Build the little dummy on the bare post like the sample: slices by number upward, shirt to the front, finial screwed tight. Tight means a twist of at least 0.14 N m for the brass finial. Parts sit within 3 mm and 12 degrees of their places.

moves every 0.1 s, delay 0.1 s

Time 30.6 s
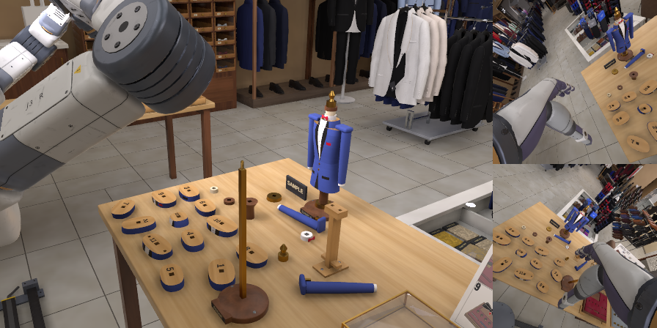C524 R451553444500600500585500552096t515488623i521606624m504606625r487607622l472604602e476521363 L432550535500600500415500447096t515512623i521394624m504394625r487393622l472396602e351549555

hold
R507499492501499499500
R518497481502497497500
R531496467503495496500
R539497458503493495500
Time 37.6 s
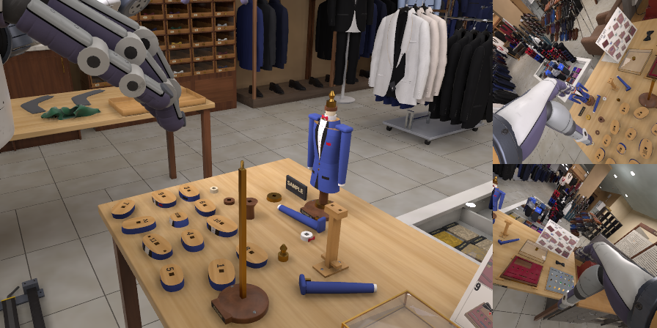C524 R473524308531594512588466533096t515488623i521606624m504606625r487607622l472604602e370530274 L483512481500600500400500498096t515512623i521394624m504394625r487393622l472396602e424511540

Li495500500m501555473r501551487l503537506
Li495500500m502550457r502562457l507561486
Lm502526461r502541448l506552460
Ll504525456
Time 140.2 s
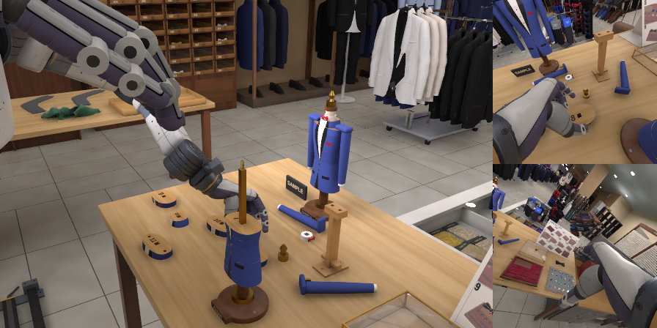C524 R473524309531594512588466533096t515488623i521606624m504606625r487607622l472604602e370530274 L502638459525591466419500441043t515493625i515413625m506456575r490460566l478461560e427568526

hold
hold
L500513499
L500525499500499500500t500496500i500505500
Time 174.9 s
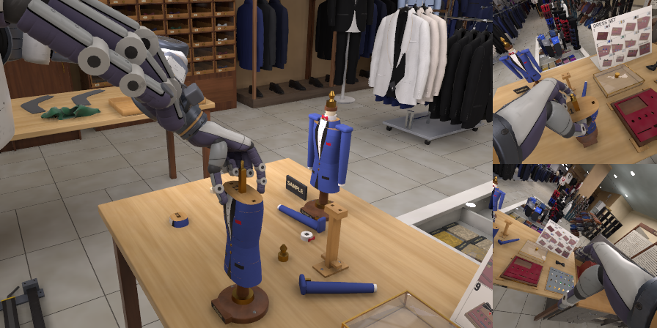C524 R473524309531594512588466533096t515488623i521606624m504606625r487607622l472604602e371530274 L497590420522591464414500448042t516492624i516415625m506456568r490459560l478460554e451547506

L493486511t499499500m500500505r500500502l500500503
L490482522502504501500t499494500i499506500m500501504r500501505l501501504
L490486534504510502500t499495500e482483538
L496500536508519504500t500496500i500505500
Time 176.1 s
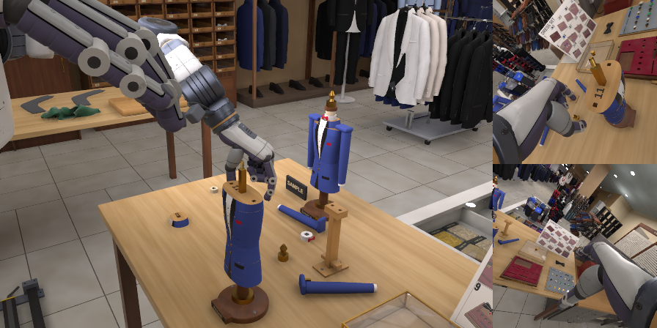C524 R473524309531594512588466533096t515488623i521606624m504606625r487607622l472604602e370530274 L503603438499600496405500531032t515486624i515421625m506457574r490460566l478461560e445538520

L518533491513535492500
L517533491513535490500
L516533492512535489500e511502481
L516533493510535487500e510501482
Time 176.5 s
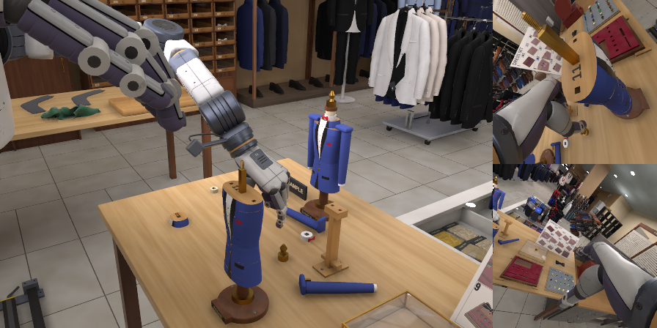C524 R473524308531594512588466533096t515488623i521606624m504606625r487607622l472604602e371530274 L511615435511599512429499570032t515486624i515420625m506457574r490460566l478461560e449540513

L516533493508535486500
L514530494506531487500
L512523496504524490500
L510518497502518492500
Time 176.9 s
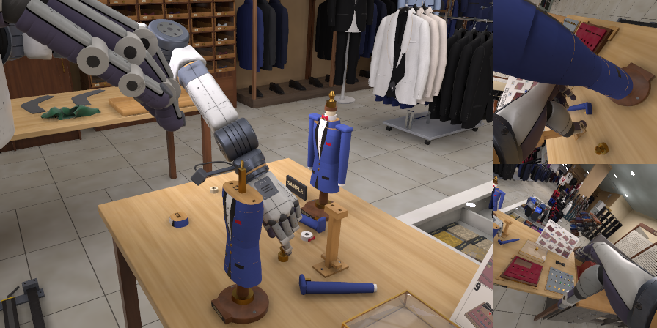C524 R473524309531594512588466533096t515488623i521606624m504606625r487607622l472604602e371530274 L517627433533594513465500594032t515486624i515420625m506457574r490460566l478461560e453540506

L509515497501514493500
L510515497501513494500e504508487
L514517496501510495500e498526492
L515518495501507497500
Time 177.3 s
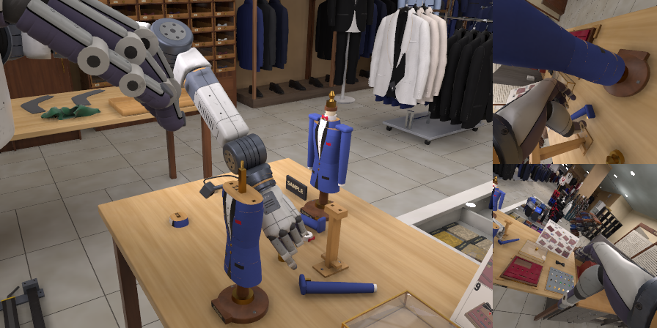C524 R473524308532594512588466533096t515488623i521606624m504606625r487607622l472604602e370530274 L522633431542590507483500599032t515486624i515420625m506457574r490460566l478461560e455543501

L511513497
hold
hold
hold
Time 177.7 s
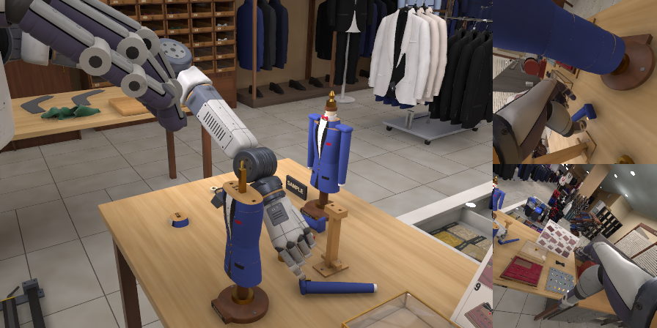C524 R474524309531594512588466533096t515488623i521606624m504606625r487607622l472604602e371530274 L525637430544590506487500599032t515486624i515420625m506457574r490460566l478461560e453550500

hold
L503514500500500499500
L507528501t500494500i500505500
L507534501500500499500
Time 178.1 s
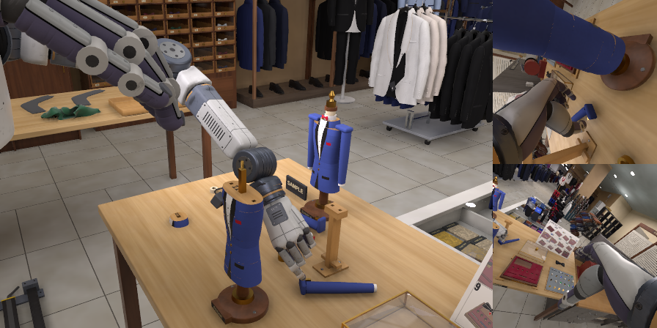C524 R473524309532594512588466533096t515488623i521606624m504606625r487607622l472604602e371530274 L526640430545589506487500599032t515486624i515421625m506457574r490460566l478461560e452555498

L506526501i500505500
L503515501t500496500i500504500
Li500504500
Lt501500500i500501500
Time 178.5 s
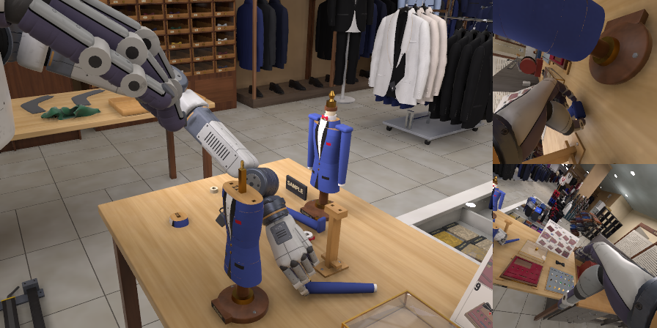C524 R473524309531594512588466533096t515488623i521606624m504606625r487607622l472604602e371530274 L528649431545589506487500599024t515480624i515426625m506457574r490460566l478461560e450563495

Lt501492499i501509499m500500499r500500498l500500499
Lt502483496i502517496m500500497r500500497l501500497
Lt502478494i503522494m500500497r500500497
Lm500500497r500500497l501499497
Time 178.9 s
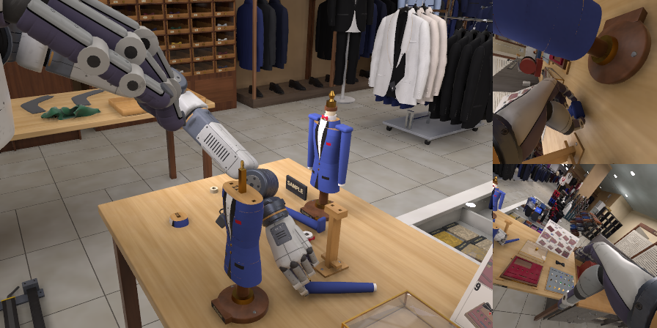C524 R473524309531594512588466533096t515488623i521606624m504606625r487607622l472604602e371530274 L528649431546589506487500599021t515478624i515428625m506457572r490460564l479461558e450563495

Lt501478494i502523494m500500497r500500497
Li502523494m500500497r500500497l500500498
Lm500500497r500500497l500500498
hold
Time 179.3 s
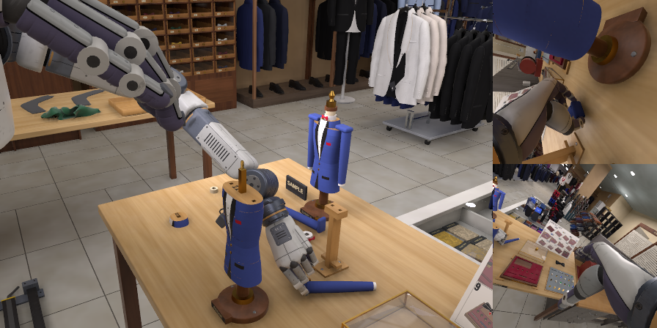C524 R473524309531594512588466533096t515488623i521606624m504606625r487607622l472604602e371530274 L528649431546589506487500599021t515478624i514428625m506457568r490460560l479460554e450563495

L500493499499500501500m500500497r500499497l500499498
L499479498499499503500
L498463496499498508500m500500497r500499498l500499498e511467507
L496452493499496516500e514459503
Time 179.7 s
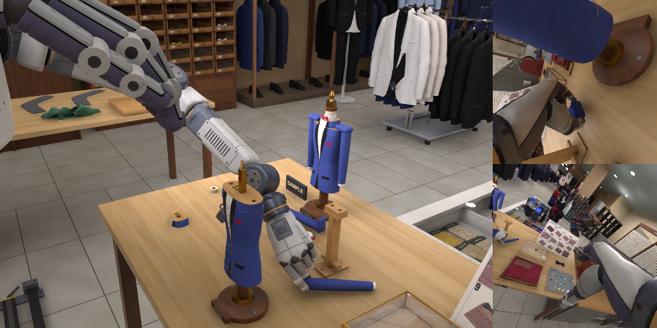C524 R473524309531594512588466533096t515488623i521606624m504606625r487607622l472604602e371530274 L527642430542591505486500599021t515478624i514428625m506457565r490459557l478459552e452557497

L494447491498494524500e514462496
L493444489497492529500m500499499r500499499e512468491
L492444488496492530500e511473487
L492444488495492531500e509477483
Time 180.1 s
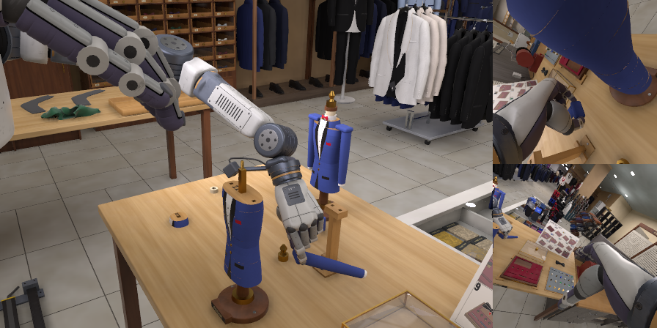C524 R473524308532594512588466533096t515488623i521606624m504606625r487607622l472604602e370530274 L524622426509599504477498597021t515478624i514428625m506456563r490458556l478458551e456544495

L492444488494491531500m500499500r499499499e509480480
L492444488493491531500e508483477
L491445489492491530500
L492445490492491530500
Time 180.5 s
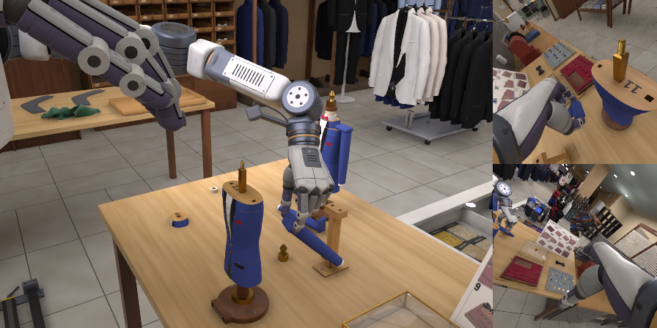C524 R473524309531594512588466533096t515488623i521606624m504606625r487607622l472604602e370530274 L519600422470595494467495594022t515478624i514428625m506455563r490457556l478458551e459537487

L491446489491490530500
L491446489490490530500
L489453489489490529500
L486464487488490529500e500510494
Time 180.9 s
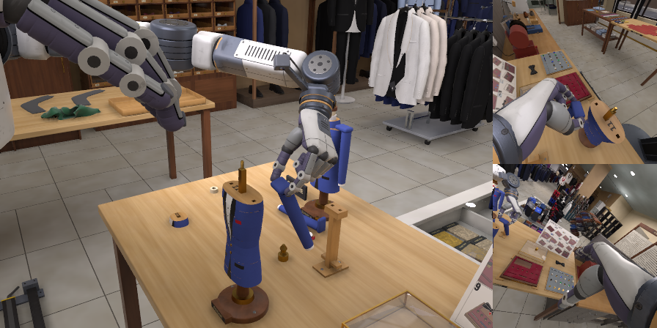C524 R473524308531594512588466533096t515488623i521606624m504606625r487607622l472604602e370530274 L514579417438575477457493590022t515478624i514428625m506455563r490457556l478458551e461535481

L482485484489491527500e496522502
L480507482490492523500e494533507
L483522485492494516500e493534506
L489527490495496510500
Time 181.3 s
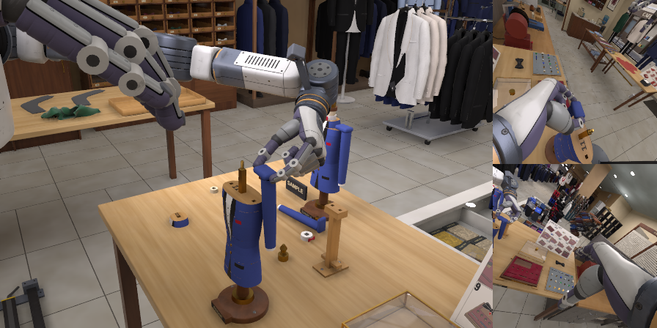C524 R473524309531594512588466533096t515488623i521606624m504606625r487607622l472604602e370530274 L507578410422549461450491586022t515478624i514428625m506455563r490457556l478458551e459546482

L496520496
L498512498
hold
hold
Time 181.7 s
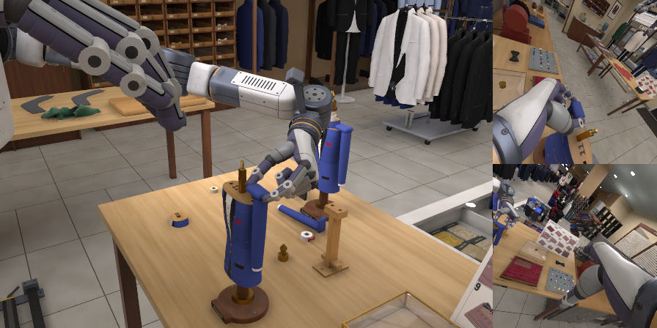C524 R473524308531594512588466533096t515488623i521606624m504606625r487607622l472604602e370530274 L505583409421546459449490586022t515478624i514428625m506455563r490457556l478458551e458549481

Lt500478495
L501500500
L501500500499500500500
L501501499499501499500
